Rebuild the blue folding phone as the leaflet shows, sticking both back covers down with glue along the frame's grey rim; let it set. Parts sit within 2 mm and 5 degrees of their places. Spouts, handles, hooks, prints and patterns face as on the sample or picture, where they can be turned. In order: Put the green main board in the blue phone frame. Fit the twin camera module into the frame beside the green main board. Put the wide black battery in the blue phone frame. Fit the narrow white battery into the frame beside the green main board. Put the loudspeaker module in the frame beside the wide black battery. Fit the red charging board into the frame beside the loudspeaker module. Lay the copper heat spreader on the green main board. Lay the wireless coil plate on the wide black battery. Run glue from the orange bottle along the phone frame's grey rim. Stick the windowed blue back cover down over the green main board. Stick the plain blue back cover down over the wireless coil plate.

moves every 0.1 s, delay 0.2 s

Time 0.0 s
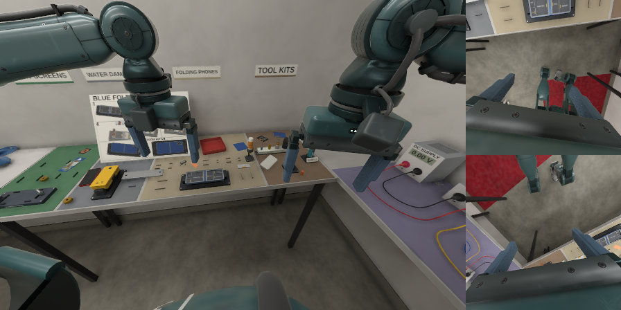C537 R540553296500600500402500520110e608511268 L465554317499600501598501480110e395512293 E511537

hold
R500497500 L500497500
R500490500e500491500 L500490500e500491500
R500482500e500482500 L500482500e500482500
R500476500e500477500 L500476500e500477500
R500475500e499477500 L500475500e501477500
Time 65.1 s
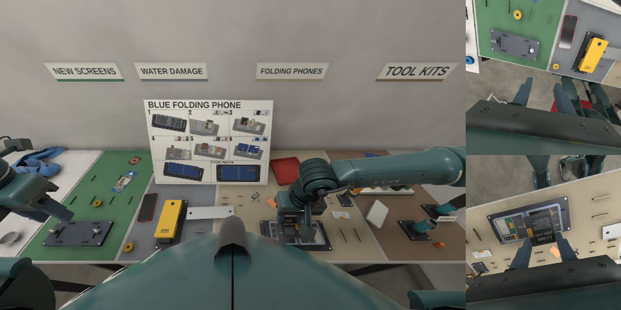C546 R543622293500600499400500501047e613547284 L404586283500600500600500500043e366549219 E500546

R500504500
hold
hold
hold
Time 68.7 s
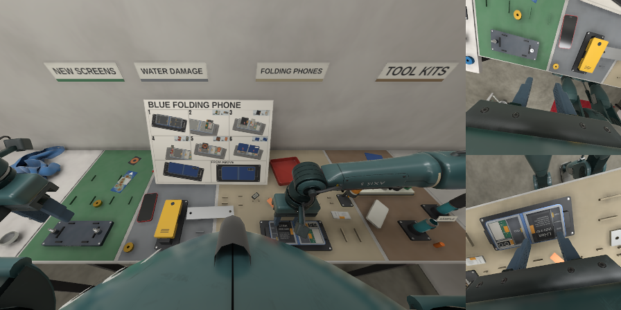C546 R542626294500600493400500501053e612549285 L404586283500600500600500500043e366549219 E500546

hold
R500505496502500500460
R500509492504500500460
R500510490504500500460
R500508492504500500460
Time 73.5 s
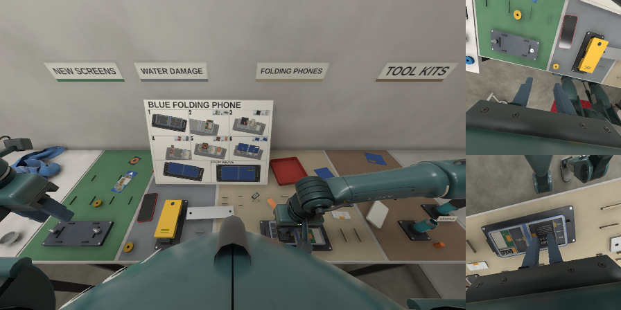C546 R543627289500600499400500501021e614551283 L404586283500600500600500500043e366549219 E500546

hold
hold
R506490503501500500540
R515482507503501500540
R534486512505502500538
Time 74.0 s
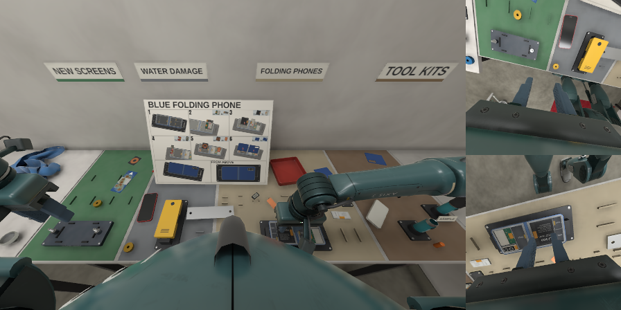C546 R543625289500600499400500501030e614550283 L404586283500600500600500500043e366549219 E500546

R551496515506502500500
R560501516506502500500
R562501516507502500500
R563500515508503499500
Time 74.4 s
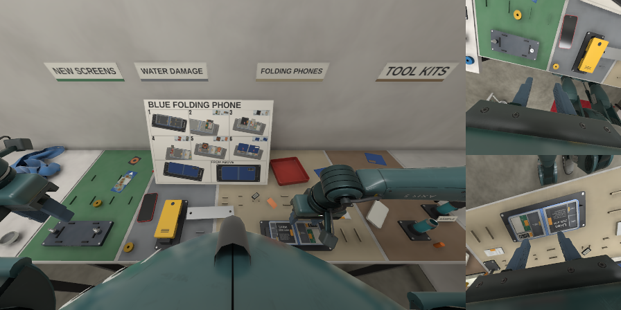C546 R556620293500600506400500503059e625545269 L404586283500600500600500500043e366549219 E500546

R563501514508503499500
R559504513507502499500
R551508513506502499500
R533514510504501499500
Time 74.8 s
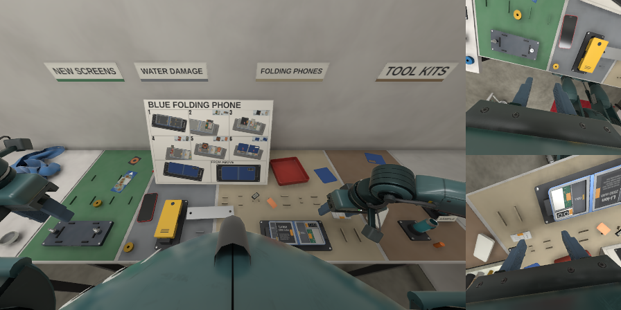C546 R583621299501599516400500507070e634542242 L404586283500600500600500500043e366549219 E500546

R516518506502501499500
R505513503
R501505501
R500500500501500500500
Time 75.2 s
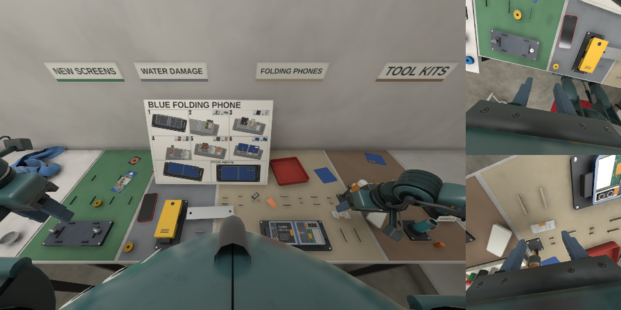C546 R599626303502597522400500509070e634541234 L404586283500600500600500500043e366549219 E500546

R499500500
hold
R499502500
R499511502499498500500
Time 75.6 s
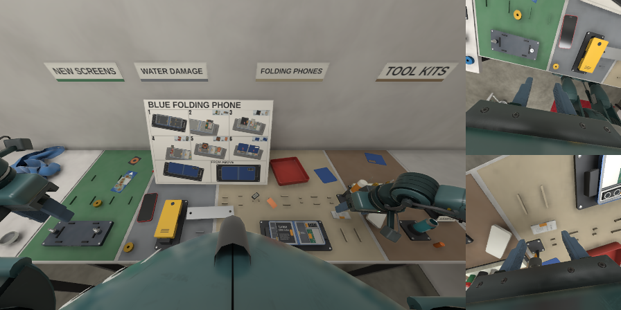C546 R599627304503597523400500509070e634541235 L404586283500600500600500500043e366549219 E500546

R499521503499497500500
R498524504
R499521504
R500512503
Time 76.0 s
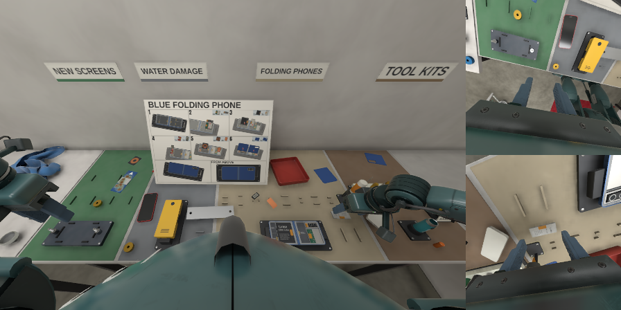C546 R599632304502597522400501507070e634542238 L404586283500600500600500500043e366549219 E500546

R500504501
hold
hold
hold
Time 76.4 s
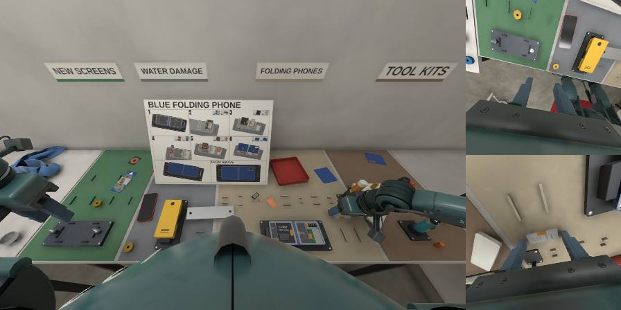C546 R598638305502597522400501506070e634544242 L404586283500600500600500500043e366549219 E500546

hold
R501500501
R501501501
R500502501
R500503500
R500504500
R500504500
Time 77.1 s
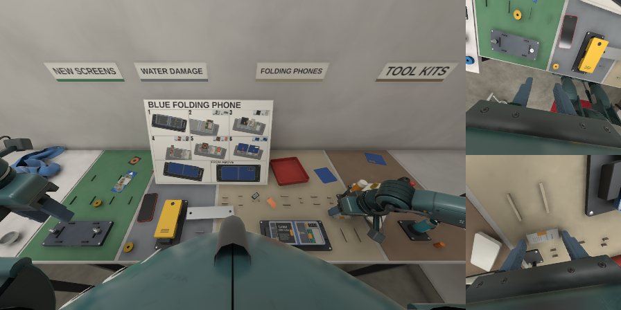C546 R598638306502597522400501506070e634544242 L404586283500600500600500500043e366549219 E500546

R500504500
R500500500
hold
hold
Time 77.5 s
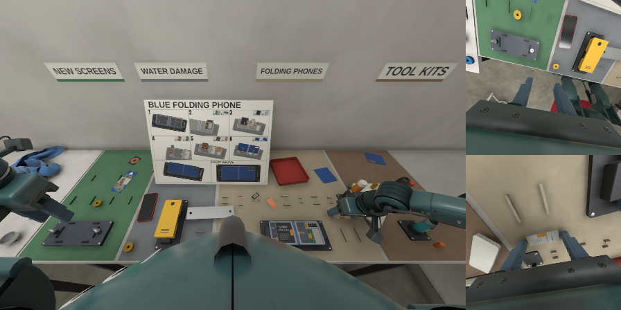C546 R599639306502597523400501506070e634544243 L404586283500600500600500500043e367549220 E500546

hold
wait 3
R500500501500500500482
hold
hold
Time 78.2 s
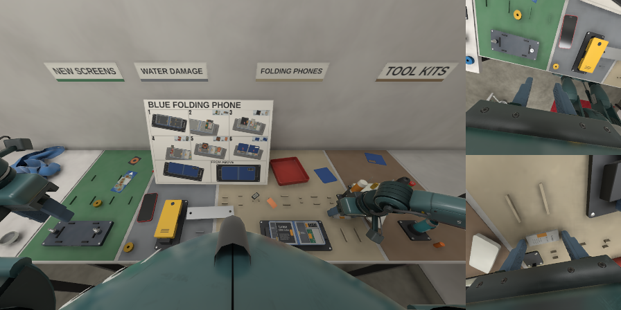C546 R598639306502597522400501506070e633544243 L404586283500600500600500500043e366549219 E500546

hold
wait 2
R500488497500500500490
R498475494500501500500
R490464491500510500500
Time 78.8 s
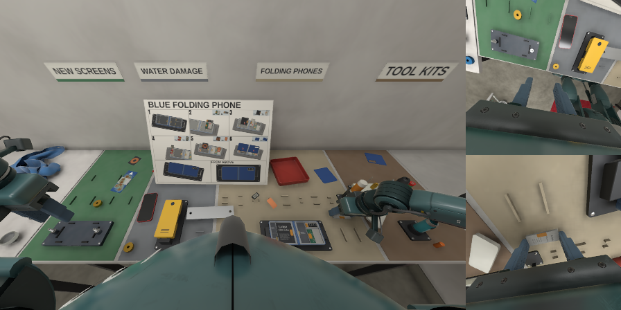C546 R598639306502597522400501506060e633544243 L404586283500600500600500500043e366549219 E500546

R481462489499521500500
R473471490499528500500
R468483491500533501500
R466491491500535501500
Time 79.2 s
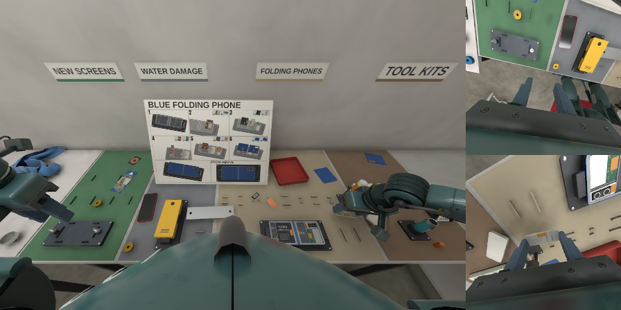C546 R594625302505597522402500521060e634542237 L404586283500600500600500500043e366549220 E500546

R466496490500536500500
R466499489499536500500e487507547
R467501488499536500500e484509546
R467502487500536500500e480512544
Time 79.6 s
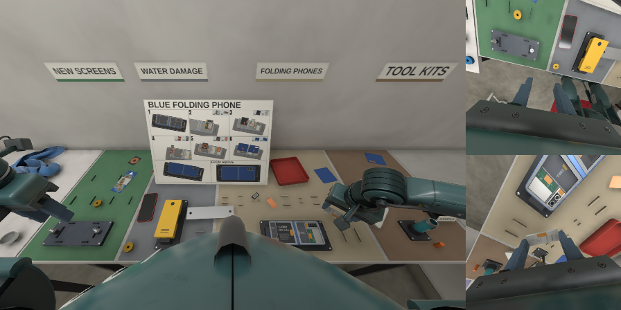C546 R580620299515597517425500566060e632544251 L404586283500600500600500500043e366549219 E500546

R466506486500536500500
R467509487500534500500
R472513487500530500500
R483517490500521501500
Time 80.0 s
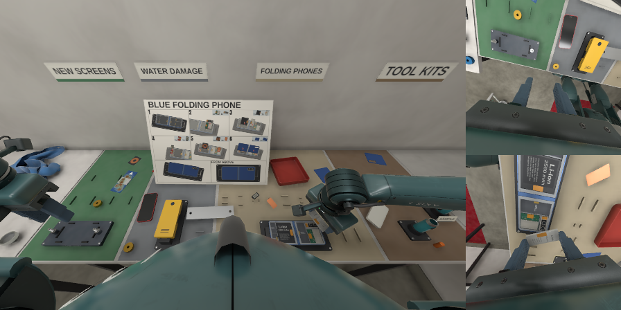C546 R565621293521597507468500595060e624549270 L404586283500600500600500500043e366549219 E500546

R494519493500512501500
R499513496
R500505498500501500500
R500500500
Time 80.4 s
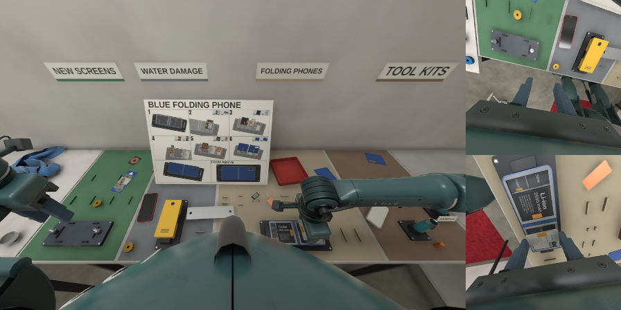C546 R558628289522597500500500600060e617557278 L404586283500600500600500500043e366549219 E500546

hold
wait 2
R500501501
R500503501
R500504501
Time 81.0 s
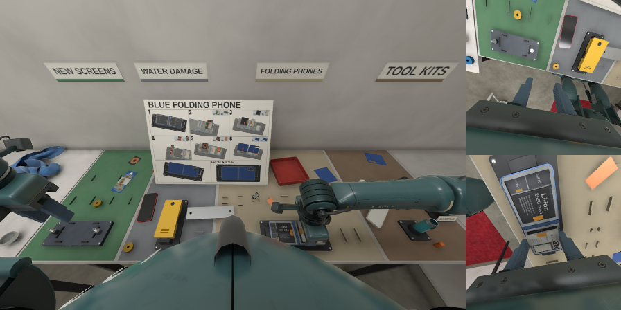C546 R558629289522597500501500600060e617557278 L404586283500600500600500500043e366549219 E500546

R499504500
R500504500
R500504500
R501503500
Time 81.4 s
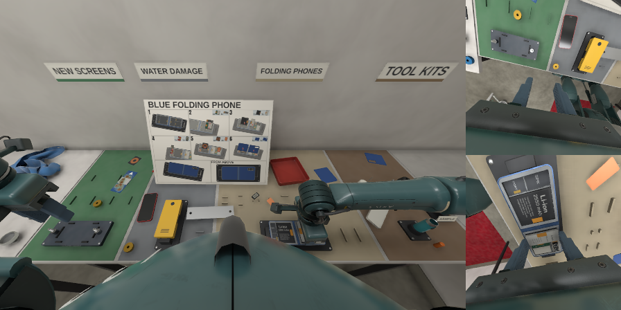C546 R557631289522597500501500600060e617558278 L404586283500600500600500500043e366549219 E500546

R500500500
hold
hold
hold
hold
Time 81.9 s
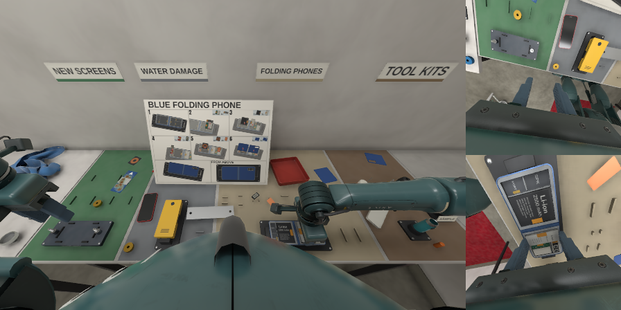C546 R557632289522597500501500600060e616558278 L404586283500600500600500500043e366549219 E500546

hold
hold
R500500499
R500499499
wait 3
R500500500500500500510
R500500500500500500506
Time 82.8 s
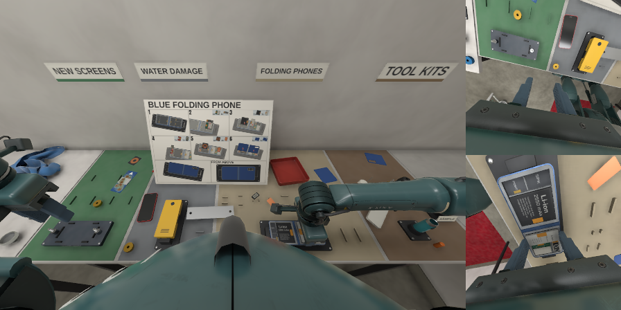C546 R557631289522597500501500600060e617558278 L404586283500600500600500500043e366549219 E500546

hold
hold
R500498500
R500495500
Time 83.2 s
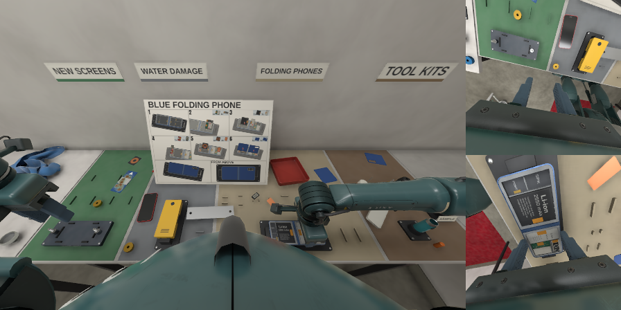C546 R557631289522597500501500600066e617558278 L404586283500600500600500500043e366549219 E500546

R500490500
R500485500
R500486500
hold
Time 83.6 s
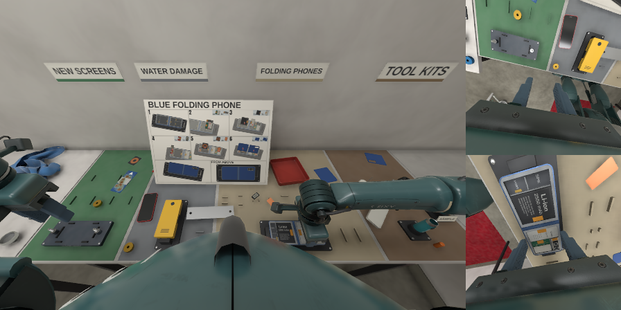C546 R558629289522597500501500600066e617557277 L404586283500600500600500500043e366549219 E500546

hold
R500500500
hold
R497495502500499500460
R492486505500497501500
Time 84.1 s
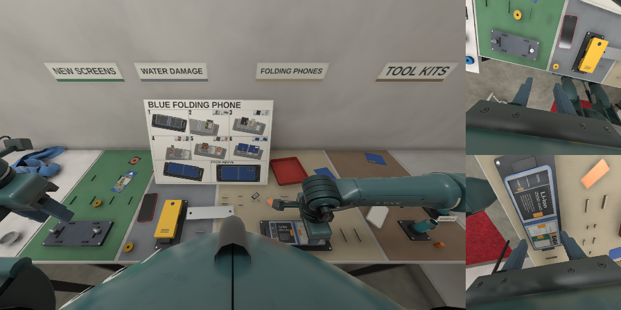C546 R557625289522597500501500600066e617556277 L404586283500600500600500500043e366549219 E500546

R483484513500492502500
R472491525500484505500
R464498536499477507500
R460500541498474508500
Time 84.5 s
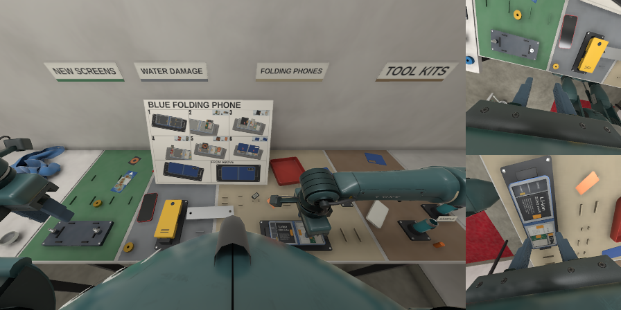C546 R554621291521598501495500600043e615555281 L404586283500600500600500500043e366549220 E500546

R458500542497473507500
R457501541497473507500
R460503538497474507500
R465507534497477506500
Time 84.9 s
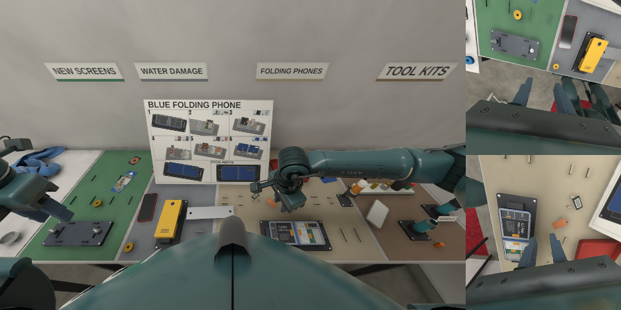C546 R537621308510599503460501592026e604555291 L404586283500600500600500500043e366549219 E500546

R474512525498483504500
R486518513499491502500
R496516504
R500508501
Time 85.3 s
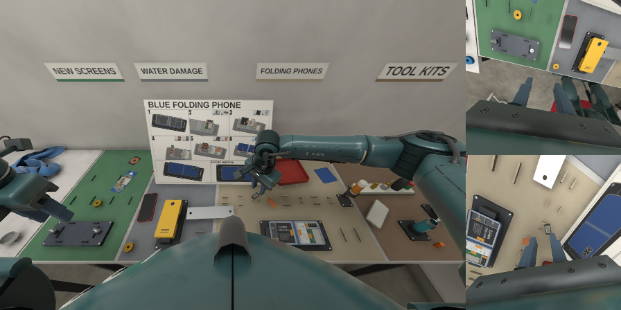C546 R523623322501600500432501573026e592556299 L404586283500600500600500500043e366549219 E500546

hold
hold
R503504501502502498500
R506509504505504495500
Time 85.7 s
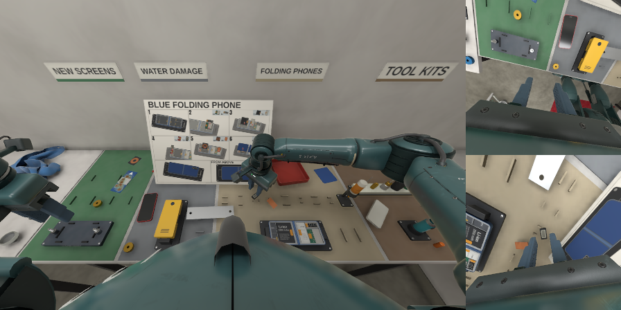C546 R521628324500600500430500572026e590558299 L404586283500600500600500500043e366549219 E500546

R508513506507505493500
R509516507508505492500
R508518506506504494500
R505517504503502497500
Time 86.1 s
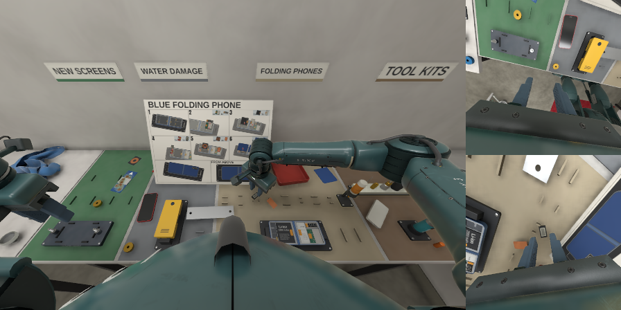C546 R523631325507600506434500575026e589559300 L404586283500600500600500500043e366549219 E500546

R503511502
hold
R500500500
hold
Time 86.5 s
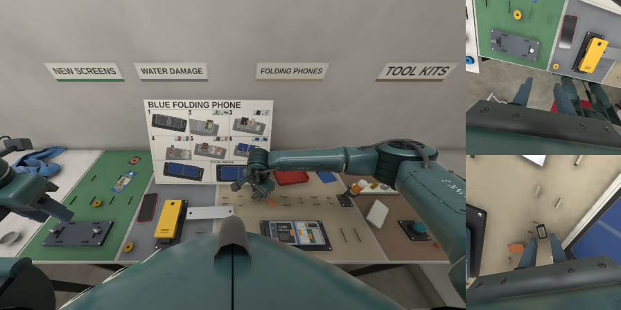C546 R526638327513599511437500577026e587562300 L404586283500600500600500500043e366549219 E500546

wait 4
R501501501
R501502501
R501503500
R500504500
R500504500
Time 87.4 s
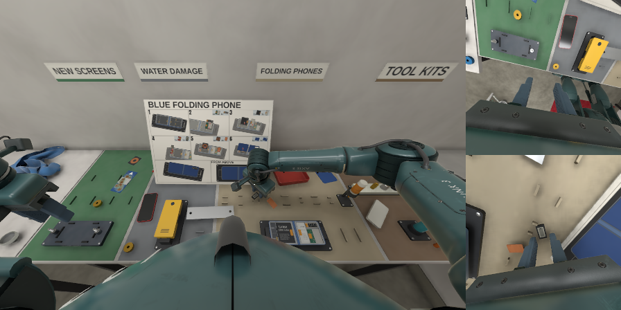C546 R526638327513599511437500577026e587562300 L404586283500600500600500500043e366549219 E500546

R500503500
R500503500
R500504500
R500500500
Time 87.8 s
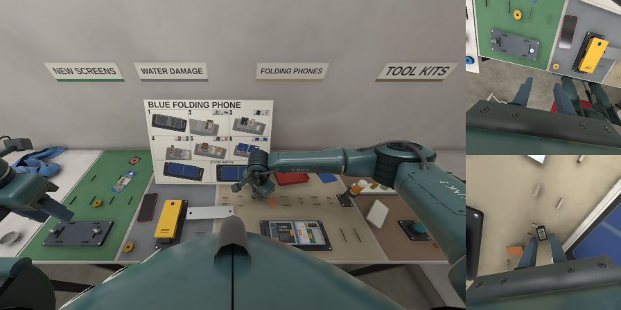C546 R526639327513599511437500577026e587563299 L404586283500600500600500500043e366549219 E500546

hold
hold
R500500500
hold
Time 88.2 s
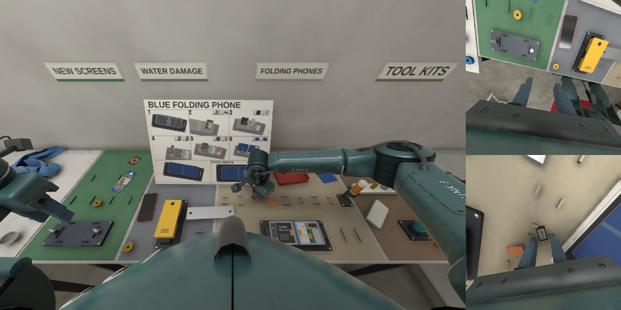C546 R526639327513599511437500577026e587563299 L404586283500600500600500500043e366549219 E500546

hold
R499500500
R499500500500500500483
hold
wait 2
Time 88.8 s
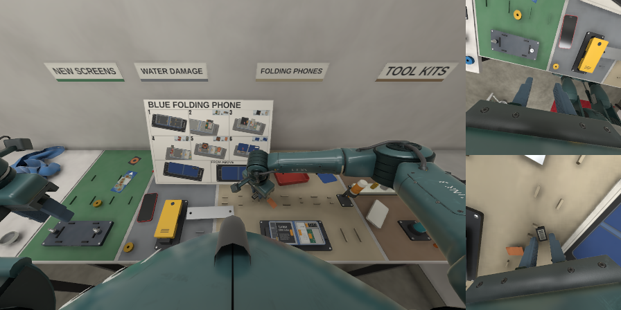C546 R526639327513599511437500577018e587563300 L404586283500600500600500500043e366549219 E500546

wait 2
R499489498
R498476496500499500500
R499465488500493500500
R502461479500485499500
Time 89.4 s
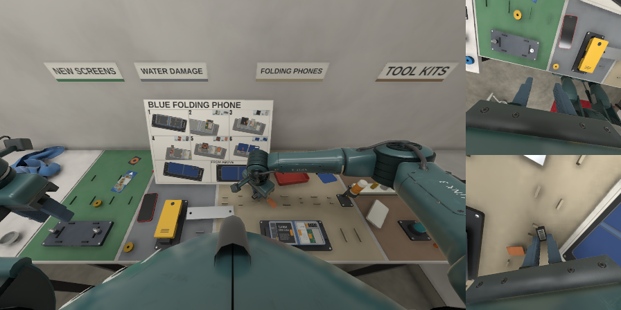C546 R526638327513599511437500577015e587562300 L404586283500600500600500500043e366549219 E500546

R507468469500477499500
R512481461499470500500
R514494458499467500500
R514502459500467499500
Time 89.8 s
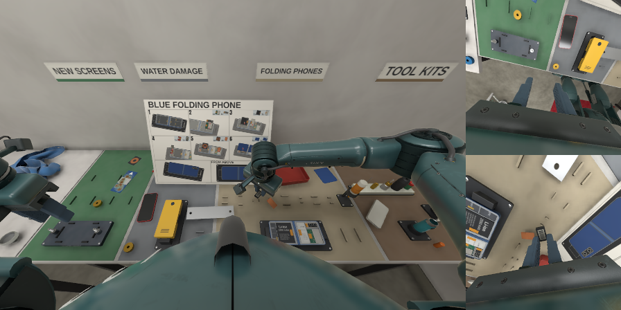C546 R527623319511598514422500563015e593554299 L404586283500600500600500500043e366549219 E500546

R513510462500469499500
R511515467500473500500
R507518480500482500500
R503518492500492500500
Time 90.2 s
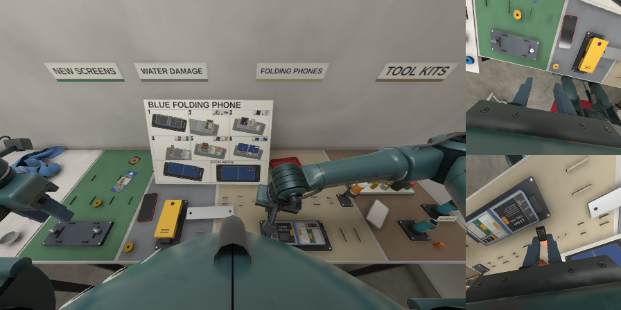C546 R532623301504598518402500519015e603552293 L404586283500600500600500500043e366549219 E500546

R500512499
R500505500
R500501500500500501500
R500500500
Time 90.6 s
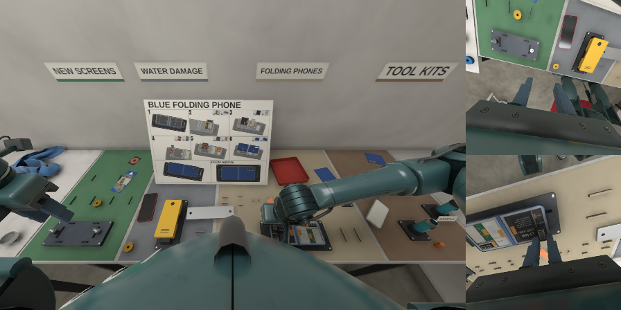C546 R534630296501598518400500502015e606555290 L404586283500600500600500500043e366549219 E500546

hold
hold
R499501501500499499500
R499503502
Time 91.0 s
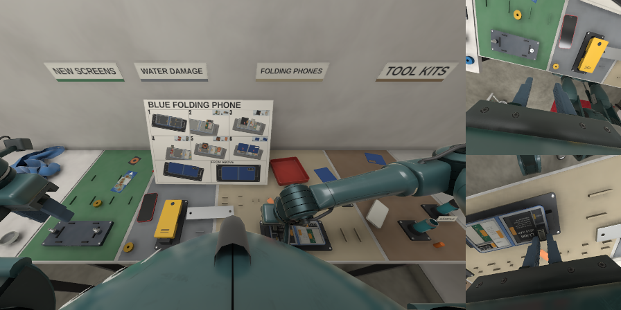C546 R534630296500598518400499502015e606555290 L404586283500600500600500500043e366549219 E500546

R500504501
R500504500
R500504500
R500504500
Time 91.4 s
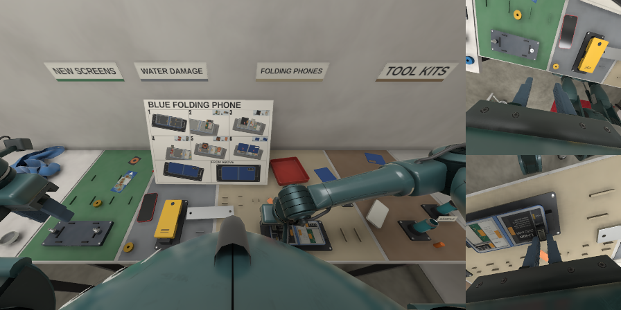C546 R534631296501598518400500501015e605556290 L404586283500600500600500500043e366549219 E500546

R500503500
R500500500
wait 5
R500500501500500500510
R500500501500500500506
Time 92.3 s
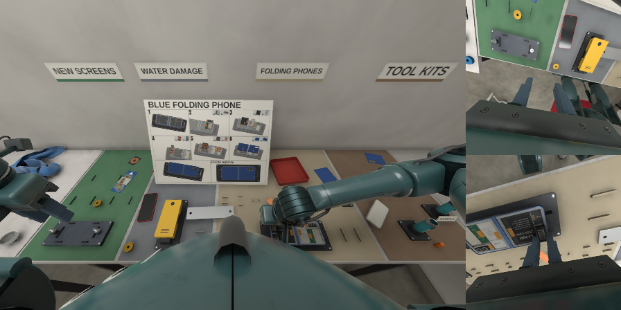C546 R534632296501598518400500501015e605556290 L404586283500600500600500500043e366549219 E500546

hold
hold
R500499500
R500496500
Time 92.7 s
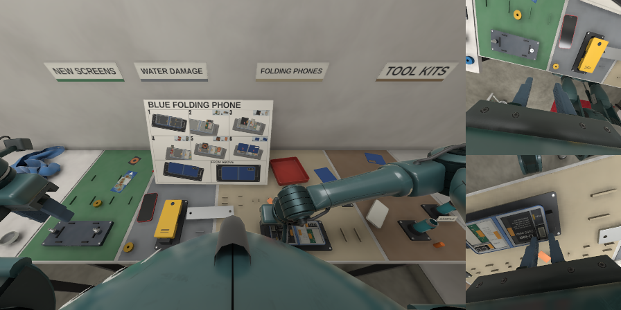C546 R534632296501598518400500501021e605556290 L404586283500600500600500500043e366549219 E500546

R500492500
R500486499
R500484499
R500490500
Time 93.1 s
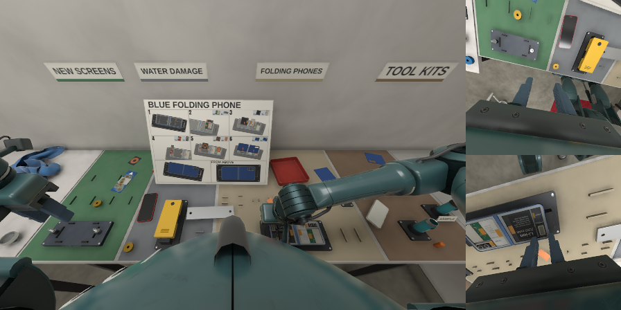C546 R534629296501598518400500501021e605556290 L404586283500600500600500500043e366549219 E500546

hold
hold
R504489508499501500500 L500505512502507500494
R510477514499502501500 L501511526503516500500
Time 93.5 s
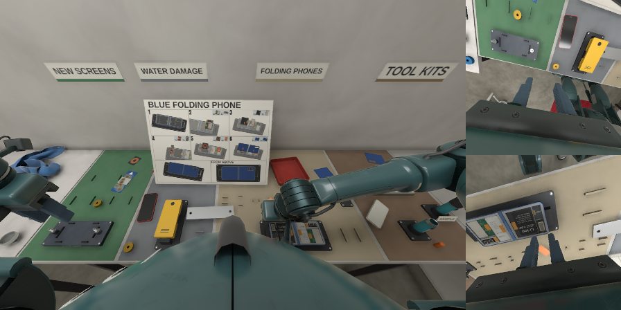C546 R534626296501598518400500501021e606553290 L404586283500600500600500500043e366549219 E500546

R525471514498506500500 L501518540504524499500
R541471509497509500500 L502523549506529498500
R551471504496511500500 L503525554507533498500
R554471500495512500500 L503525557507535497500
